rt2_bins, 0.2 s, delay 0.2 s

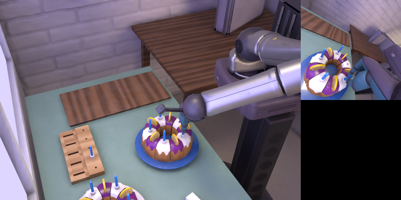R 320 69 137, 0 -3 -100, -31 -95 3, 0, tips 15 35 124, 16 56 126, 6 43 71, -10 40 63, -22 40 58. Base. Camera 658 795 945, -21 -73 -65, -96 29 0

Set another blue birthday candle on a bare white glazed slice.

0 128 128 128 128 128 128 224 128 128 128 128 131 127 128 128 129 128 128 130 128 128 129 128 128 128
